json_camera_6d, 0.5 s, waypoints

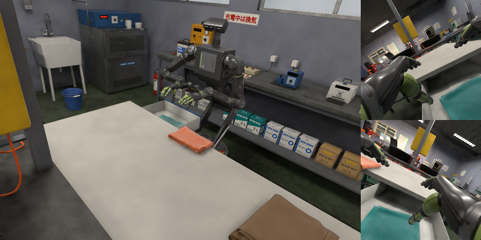R -88 -164 1720, -30 94 -17, -50 -31 -81, 96, tips 15 -12 123, 21 104 125, 4 106 125, -12 107 122, -28 104 102. L 23 -106 1622, -64 76 10, 50 31 81, 96, tips 15 12 123, 21 -104 125, 4 -106 125, -13 -107 122, -28 -101 104. Base. Camera 1549, 8 -88 -47
{"right": {"position": [-0.088, -0.164, 1.720], "rotation": [0.811, 0.152, -0.565, -0.505, -0.306, -0.807], "gripper": 0.096, "thumb": [0.015, -0.012, 0.123], "index": [0.021, 0.104, 0.125], "middle": [0.004, 0.106, 0.125], "ring": [-0.012, 0.107, 0.122], "little": [-0.028, 0.104, 0.102]}, "left": {"position": [0.023, -0.106, 1.622], "rotation": [-0.583, -0.565, 0.584, 0.503, 0.313, 0.805], "gripper": 0.096, "thumb": [0.015, 0.012, 0.123], "index": [0.021, -0.104, 0.125], "middle": [0.004, -0.106, 0.125], "ring": [-0.013, -0.107, 0.122], "little": [-0.028, -0.101, 0.104]}, "base": [0.000, 0.000, 0.000]}

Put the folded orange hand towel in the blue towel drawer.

{"right": {"position": [-0.085, -0.163, 1.718], "rotation": [0.811, 0.156, -0.564, -0.503, -0.305, -0.809], "gripper": 0.096, "thumb": [0.015, -0.012, 0.123], "index": [0.021, 0.106, 0.125], "middle": [0.004, 0.106, 0.125], "ring": [-0.012, 0.107, 0.122], "little": [-0.028, 0.105, 0.102]}, "left": {"position": [0.026, -0.105, 1.620], "rotation": [-0.581, -0.569, 0.582, 0.502, 0.312, 0.807], "gripper": 0.096, "thumb": [0.015, 0.012, 0.123], "index": [0.021, -0.106, 0.124], "middle": [0.004, -0.107, 0.125], "ring": [-0.013, -0.107, 0.122], "little": [-0.028, -0.103, 0.103]}, "base": [-0.003, 0.124, -0.011]}
